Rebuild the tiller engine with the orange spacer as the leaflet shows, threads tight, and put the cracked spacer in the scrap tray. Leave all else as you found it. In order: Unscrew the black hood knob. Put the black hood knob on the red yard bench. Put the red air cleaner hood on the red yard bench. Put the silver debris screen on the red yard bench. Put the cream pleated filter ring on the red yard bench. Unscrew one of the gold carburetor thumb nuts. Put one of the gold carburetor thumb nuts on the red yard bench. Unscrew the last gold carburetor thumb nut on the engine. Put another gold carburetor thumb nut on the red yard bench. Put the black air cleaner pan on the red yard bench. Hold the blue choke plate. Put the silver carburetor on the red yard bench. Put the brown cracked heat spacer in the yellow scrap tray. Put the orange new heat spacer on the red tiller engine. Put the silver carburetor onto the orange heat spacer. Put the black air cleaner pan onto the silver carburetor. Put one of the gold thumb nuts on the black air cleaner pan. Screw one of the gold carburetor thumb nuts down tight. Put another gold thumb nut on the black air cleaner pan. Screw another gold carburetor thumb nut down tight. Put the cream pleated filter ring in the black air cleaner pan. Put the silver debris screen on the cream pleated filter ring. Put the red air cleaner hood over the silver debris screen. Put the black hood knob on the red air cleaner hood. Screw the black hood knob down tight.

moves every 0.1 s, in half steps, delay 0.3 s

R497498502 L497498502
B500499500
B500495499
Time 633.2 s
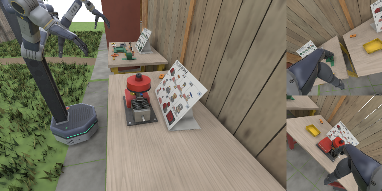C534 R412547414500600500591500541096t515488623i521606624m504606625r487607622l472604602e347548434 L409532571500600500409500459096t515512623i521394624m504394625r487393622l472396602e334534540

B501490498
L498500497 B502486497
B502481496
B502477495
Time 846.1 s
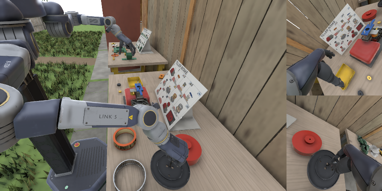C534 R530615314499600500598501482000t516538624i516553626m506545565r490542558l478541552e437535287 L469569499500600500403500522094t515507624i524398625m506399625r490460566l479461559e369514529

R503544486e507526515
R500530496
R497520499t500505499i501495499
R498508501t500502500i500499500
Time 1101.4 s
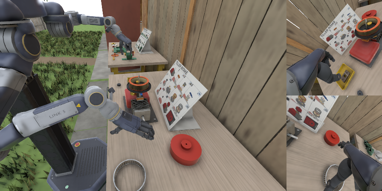C534 R489612338500600500600500500096t515464606i521630607m504630608r488631605l470624585e399571296 L469569499500600500403500522030t515484625i515422625m507456574r490460566l479461560e369514529

R494550435502504499500e506440468
R495544451e509462480
R496538464499502498500e503488493
R497530476
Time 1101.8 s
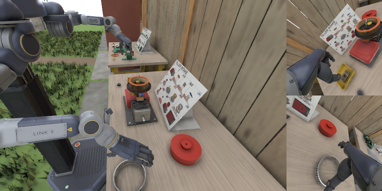C534 R488624321499600500600501496096t515464606i521630607m504630608r488631605l470624585e394556286 L469569499500600500403500522030t515484625i515422625m507456574r490460566l479461560e369514529

R497522488500502500500
R498514494
R499506498
hold
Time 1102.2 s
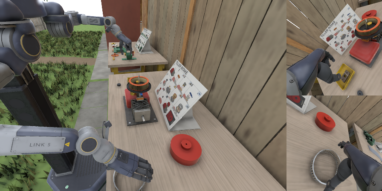C534 R487633313500600500600500495096t515464606i521630607m504630608r488631605l470624585e395552284 L469569499500600500403500522030t515484625i515422625m507456574r490460566l479461560e369514529

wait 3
R498500501
R499500503
hold
hold
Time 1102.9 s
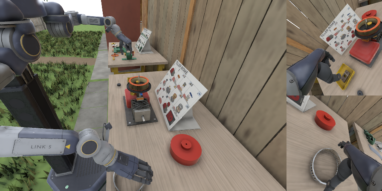C534 R488634313500600500600500494096t515464606i521630607m504630608r488631605l470624585e395553284 L469569499500600500403500522030t515484625i515422625m507456574r490460566l479461560e369514529

hold
R498510501
R497522502
R498528501
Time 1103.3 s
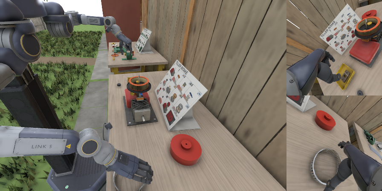C534 R488634313500600500600500494096t515464606i521630607m504630608r488631605l470624585e395553284 L469569499500600500403500522030t515484625i515422625m507456574r490460566l479461560e369514529

R499526498
R498522501
R498516501t500503504i500494505m500496504r500495504l501496505
R498508501t500511509i500486510m500488510r500487510l502489511
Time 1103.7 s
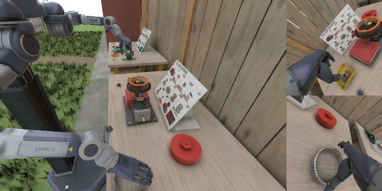C534 R488639314500600500600500494096t515464606i521630607m504630608r488631605l470624585e395556286 L469569499500600500403500522030t515484625i515422625m507456574r490460566l479461560e369514529

R497504499t500511509i500487510m500488510r500487510l502489511
Rt500509507i500488509m500488509r500488509l501491508
Rt500502502i500499500m500501498r500497502l500499500
Rt500500498i500498499
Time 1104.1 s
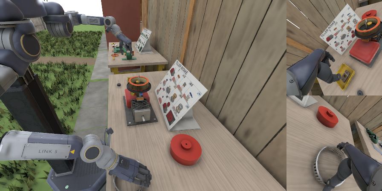C534 R488642314500600500600500494096t515470612i521621614m504623615r488622612l471616593e395558287 L469569499500600500403500522030t515484625i515422625m507456574r490460566l479461560e369514529

Rt500501499i500496500m500500498l500502498
Rt500508504i499493504m500495503r500496502l500499501
hold
R499500498
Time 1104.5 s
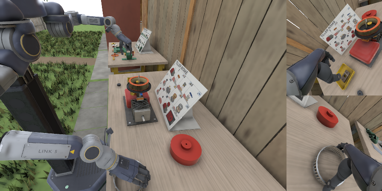C534 R488642314500600500600500494096t515470612i521620615m504621615r488616616l472611598e395559287 L469569499500600500403500522030t515484625i515422625m507456574r490460566l479461560e369514529

Ri500492504r500499501
Rt498505502i500491504r500498501
Rt498505503i500490505m500495502r500496501
Rt497505502i499489505m500494502r500495502
